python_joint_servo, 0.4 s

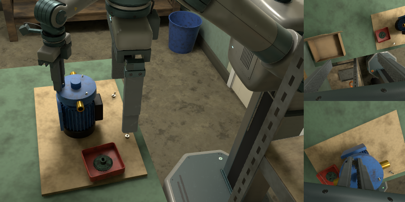R joints 101 1 -105 50 -72 86 72, 754 5 1042, 0 0 -100, -43 -90 0, 13. L joints 123 -8 83 58 -114 -115 -58, 620 452 1374, 0 0 -100, 0 -100 0, 128. Torso joints 729. Camera 698 886 1761, -21 -72 -66, -97 20 9
right.servo_j([1.764, 0.021, -1.838, 0.869, -1.259, 1.498, 1.260])
right.gripper.move(0.013)
left.servo_j([2.142, -0.133, 1.451, 1.014, -1.982, -2.012, -1.011])
left.gripper.move(0.128)
torso.move(0.729)

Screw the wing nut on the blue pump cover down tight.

right.servo_j([1.764, 0.021, -1.839, 0.869, -1.258, 1.499, 1.279])
right.gripper.move(0.036)
